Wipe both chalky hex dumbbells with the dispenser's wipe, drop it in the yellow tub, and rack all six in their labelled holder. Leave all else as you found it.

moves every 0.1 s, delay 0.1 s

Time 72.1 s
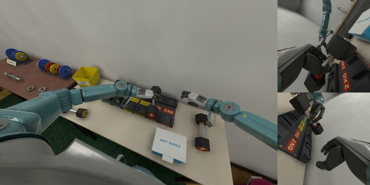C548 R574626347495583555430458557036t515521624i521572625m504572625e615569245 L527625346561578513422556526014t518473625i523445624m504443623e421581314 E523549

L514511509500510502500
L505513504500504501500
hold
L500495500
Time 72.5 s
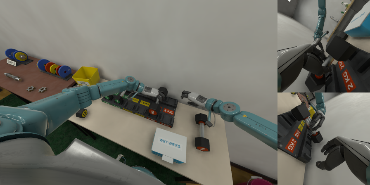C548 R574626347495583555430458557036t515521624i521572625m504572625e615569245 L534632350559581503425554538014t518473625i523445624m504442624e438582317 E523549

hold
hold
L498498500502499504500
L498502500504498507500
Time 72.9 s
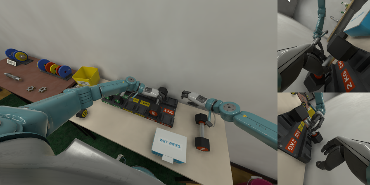C548 R574626347495583555430458557036t515521624i521572625m504572625e615569245 L534632350559581503425553538014t518473625i523445624m504443624e438582317 E523549

L498505500504497508500
L499506500503497506500
L499508500502498504500
L500513500t500474491i498510495m501505498
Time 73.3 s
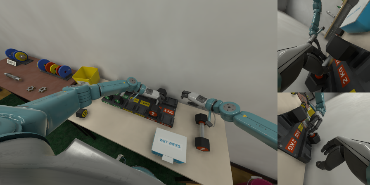C548 R574626347495583555430458557036t515521624i521572625m504572625e615569245 L534637351551586509419544538014t518473625i523445624m504442624e438581318 E523549

L498510500t500491498i499504498m500502499
L495503501t500501500i500499500m500499500
Lt500502500i500499500m500499500
Lt500502500i500499500m500498500
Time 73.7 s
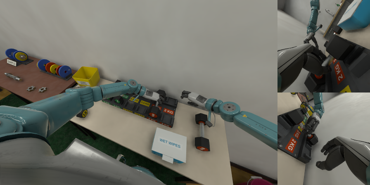C548 R574626347495583555430458557036t515521624i521572625m504572625e614569245 L533640352551586510418544538018t518474625i524443624m504441624e439582318 E523549

Lt500502500i500499500m500498500
Lt499504500i500494500m500494500
Lt498506499i500486500m500487500
Lt498504499i498485500
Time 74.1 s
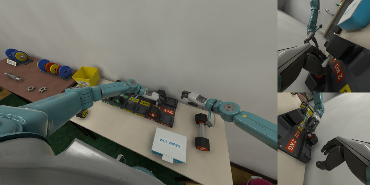C548 R574626347495583555430458557036t515521624i521572625m504572625e615569245 L533640352550586510418543538025t518478625i524438625m504436624e439582318 E523549

Lt498501499i498490500m500493501
Li498498500m500499501
Lt499499500
L497493501
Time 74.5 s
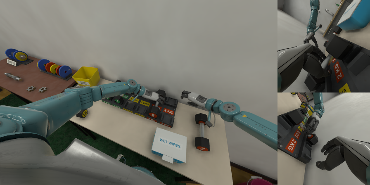C548 R574626347495583555430458557036t515521624i521572625m504572625e615569245 L533640352550586510418543538038t516480624i522426625m504427625e439582318 E523549

L492480503t500499500
L484468504499499500500e474486505
L478462502498496501500
L468467499497492501500
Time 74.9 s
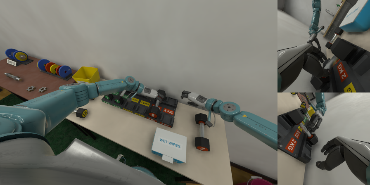C548 R574626347495583555430458557036t515521624i521572625m504572625e615569245 L529633353550586510418543537037t515479624i522428625m504428625e433579319 E523549

L455481495495487502500
L446494493493484502500
L443497492493483502500
L444497492493483502500
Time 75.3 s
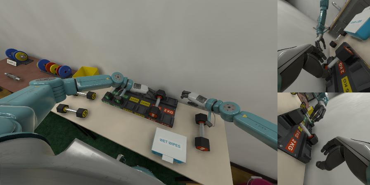C548 R574626347495583555430458557036t515521624i521572625m504572625e615569245 L509624351545589513411543516036t515479624i522428625m504428625e407568314 E523549

L444497493493483502500
L444497494493483502500
L443498493493483502500
L444499493494483501500
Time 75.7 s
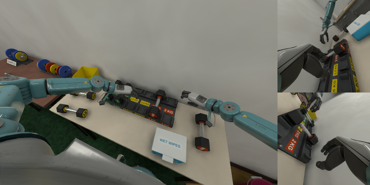C548 R574626347495583555430458557036t515521624i521572625m504572625e615569245 L488623349539591515409540493036t515479624i522428625m504428625e393560306 E523549

L444500493494484500500
L449501494495486499500
L460501495496488499500
L469502496497490499500
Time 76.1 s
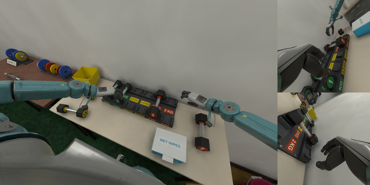C548 R574626347495583555430458557036t515521624i521572625m504572625e615569245 L465622346535592516413539469036t515479624i522428625m504428625e380550294 E523549

L472502496497492499500
L469503495497491498500
L463504495498489496500
L458504496498487496500
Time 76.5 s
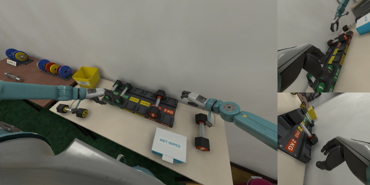C548 R574626347495583555430458557036t515521624i521572625m504572625e615569245 L450623344535592516420539454036t515479624i522428625m504428625e377538290 E523549

L452505496498485495500
L447507494498484494500
L443509493498483493500
L443510492498483492500
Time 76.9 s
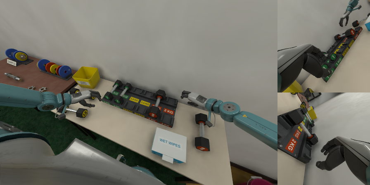C548 R574626347495583555430458557036t515521624i521572625m504572625e615569245 L433625342538590521433543439036t515479624i522428625m504428625e377532289 E523549

L443510492499483491500
L443510492499483492500
L444510493498483492500
L445510493498483492500
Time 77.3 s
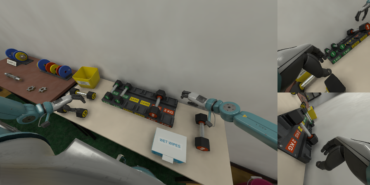C548 R574626347495583555430458557036t515521624i521572625m504572625e615569245 L406629339543585530458548423036t515479624i522428625m504428625e376535288 E523549

L453509494499485493500
L464507495499488495500
L480504497499493497500
hold
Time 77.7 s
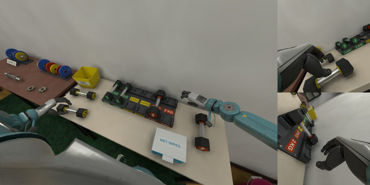C548 R574626347495583555430458557036t515521624i521572625m504572625e615569245 L388632337544582537479550416036t515479624i522428625m504428625e376540287 E523549

L499501500
hold
hold
L501510502
L502520505
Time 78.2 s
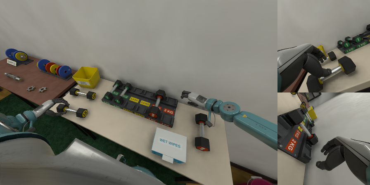C548 R574626347495583555430458557036t515521624i521572625m504572625e615569245 L387633337544582537479550416036t515479624i522428625m504428625e376542287 E523549

L502528507
L502529508t500497500i499501500m500503500
L502525508t500495500i499504500m500505500
L502517508m500505500
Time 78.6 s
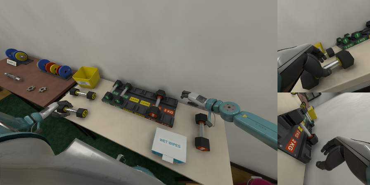C548 R574626347495583555430458557036t515521624i521572625m504572625e615569245 L388644339545582537479550416034t515478624i521428625m504429625e377554286 E523549

L501509505t500496500i500504500m500505500
Lt500496500i500504500m500505500
Lt500496500m500505500
L500500500t500496500i500504500m500505500
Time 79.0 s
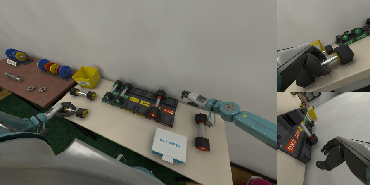C548 R574626347495583555430458557036t515521624i521572625m504572625e615569245 L388648341544582537480550416023t516473624i521433625m504435625e378557286 E523549

Lt499496500i500504500m500503500
Lt499496500i500499500m500500499
Lt500496499i500502500m500502499
Lt501487496i500508498m501506498
Lt502479492i500516495m501510497
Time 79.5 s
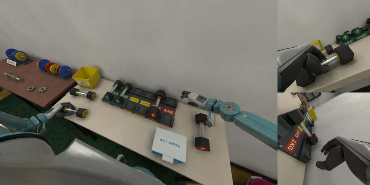C548 R574626347495583555430458557036t515521624i521572625m504572625e615569245 L388648341544582537479550416017t515468624i521435625m504437626e378557285 E523549

L500492500t503477491i499517494m501510496
L500478500501499500500t503476491i499517494m500511496
L506464502502496499500
L517454506504492498500t504473490i500512496m500507497
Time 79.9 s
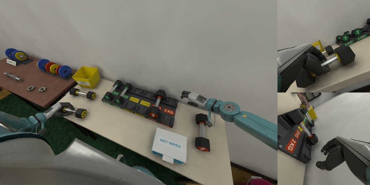C548 R574626347495583555430458557036t515521624i521572625m504572625e615569245 L389642341543581539482550415015t514471625i521440624m504441625e377550286 E523549

L528453506506487498500i500511496
L535460507507484498500
L539469507507482498500
L542475508507481498500
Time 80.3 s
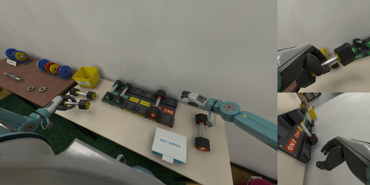C548 R574626347495583555430458557036t515521624i521572625m504572625e615569245 L402627345535576554501557418016t514471625i521440624m504441625e376537287 E523549

L543477508507481499500
L544479509506481499500t506472489
L546481509505481499500
L547483510503481499500
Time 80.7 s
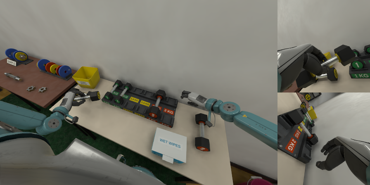C548 R574626347495583555430458557036t515521624i521572625m504572625e615569245 L420620350519571568525563427016t515471625i521440624m504441625e377544288 E523549

L549485510501481499500
L550488511500480500500e525561514
L551491512499480499500e537565519
L552493513499481498500e548566518
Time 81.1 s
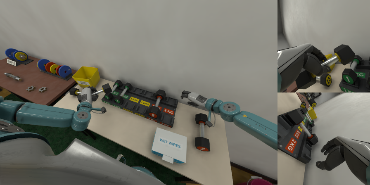C548 R574626347495583555430458557036t515521624i521572625m504572625e615568245 L437616354501571570543563435015t515471625i521440624m504442625e382561291 E523549

L551495513498481497500e558566511
L550498512496481496500e567564503
L550500513495481495500e576556499
L551503513494482495500e583545497
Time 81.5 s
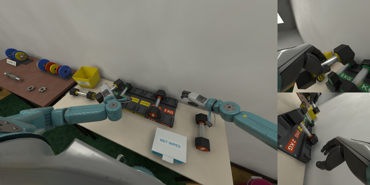C548 R574626347495583555430458557036t515521624i521572625m504572625e615569245 L460617360484575564564557449016t516471625i521440624m504442625e414594296 E523549

L553505513494483495500e588533495
L555506513495484494500e592520494
L554509512496485494500e586505496
L551515510497488495500e574492502
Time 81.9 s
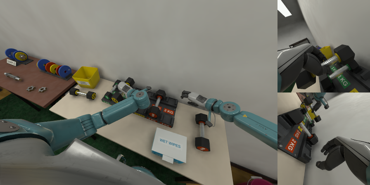C548 R574626347495583555430458557036t515521624i521572625m504572625e615568245 L481622366475582551579548462015t516471625i521439624m504442625e451603294 E523549

L539520507499492497500e553488503
L522523504500496498500e530491501
L508518501t502472490i499513495m500507497
L502507499
